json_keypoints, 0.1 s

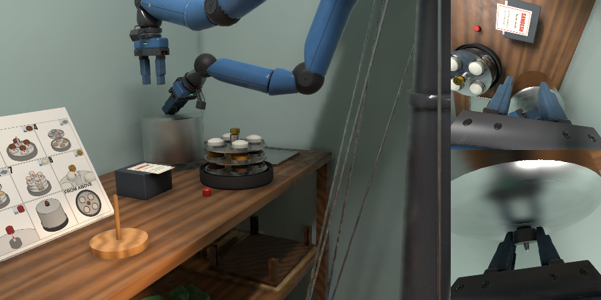R 671 -291 203, 70 -30 -65, 39 92 0, 37. L 645 -110 312, 0 0 -100, 97 -25 0, 44. Base. Camera 55 1144 398, 28 -94 -22, -96 -28 -4
{"right": {"points": [587.8, -255.1, 280.9, 660.2, -317.2, 202.7, 682.7, -264.8, 202.7]}, "left": {"points": [644.6, -109.7, 431.9, 675.8, -117.7, 311.9, 613.5, -101.8, 311.8]}, "base": [0.0, 0.0, 0.000]}

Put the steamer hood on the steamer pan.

{"right": {"points": [574.2, -254.6, 331.4, 653.9, -299.7, 253.2, 661.8, -281.3, 253.2]}, "left": {"points": [643.4, -109.2, 432.6, 674.7, -117.3, 312.6, 612.5, -101.4, 312.5]}, "base": [0.0, 0.1, 0.000]}
